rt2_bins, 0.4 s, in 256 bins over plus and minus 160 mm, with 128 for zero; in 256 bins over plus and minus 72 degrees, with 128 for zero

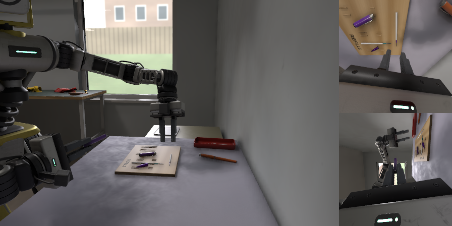R 393 -110 140, 22 97 10, 20 6 -98, 8. L 523 150 94, 12 -31 -94, 99 3 12, 26. Base. Camera 780 -617 334, -31 93 -19, 95 31 0

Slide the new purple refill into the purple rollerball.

0 128 128 128 128 128 128 254 131 132 111 123 138 147 195 128 128 128
